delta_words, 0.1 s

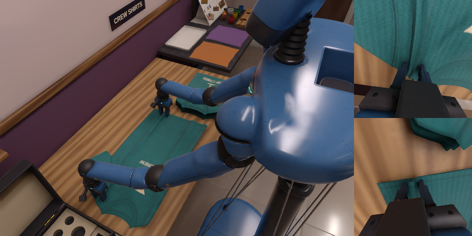R -114 1129 1184, 0 100 1, 89 0 -46, 32. L -396 1130 638, 0 100 0, 89 0 -46, 32. Base. Camera 1144, -2 70 71, 100 3 0

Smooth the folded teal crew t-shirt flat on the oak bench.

R down 2 tipaway 0 close 1 L down 2 tipaway 0 close 1 B500500500
